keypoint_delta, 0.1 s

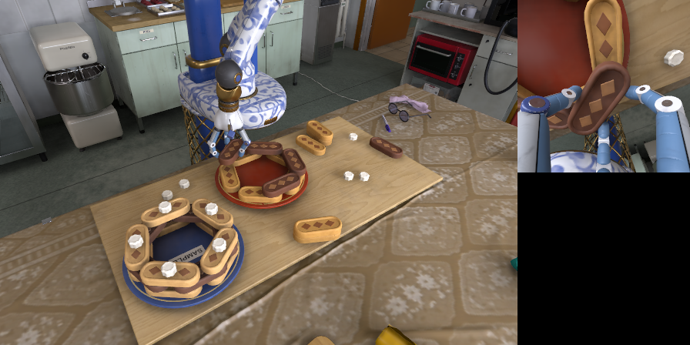R -100 607 888, -7 100 4, -93 -8 36, 68, tips 0 -43 147, 37 21 147, -35 20 146. Base. Camera 706, 0 62 78, 100 1 0

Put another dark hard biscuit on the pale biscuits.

R500500499485499505513502494t500507499i494494499m505495499 B500500500
